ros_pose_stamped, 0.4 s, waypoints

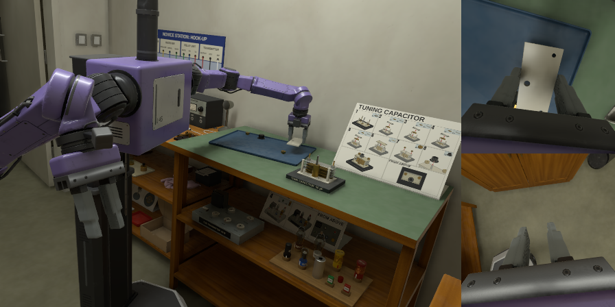R 302 -551 201, 39 -14 -91, -33 -95 1, 31. L 463 661 62, 2 17 -98, 99 -13 0, 55. Base. Camera 622 -971 511, -27 91 -32, 95 31 9
right_pose: {position: {x: 0.3024, y: -0.5507, z: 0.2007}, orientation: {x: 0.963, y: -0.161, z: 0.211, w: 0.040}}
right_gripper: {position: 0.0306}
left_pose: {position: {x: 0.4629, y: 0.6613, z: 0.0616}, orientation: {x: -0.750, y: -0.655, z: -0.067, w: 0.057}}
left_gripper: {position: 0.0554}
base: {forward: 0.0000, left: 0.0000, turn_left: 0.000}

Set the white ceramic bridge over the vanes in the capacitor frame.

right_pose: {position: {x: 0.3027, y: -0.5513, z: 0.2002}, orientation: {x: 0.963, y: -0.161, z: 0.211, w: 0.039}}
left_pose: {position: {x: 0.5051, y: 0.5465, z: 0.1217}, orientation: {x: -0.580, y: -0.810, z: -0.052, w: 0.071}}
left_gripper: {position: 0.0454}
base: {forward: 0.0001, left: 0.0000, turn_left: 0.000}
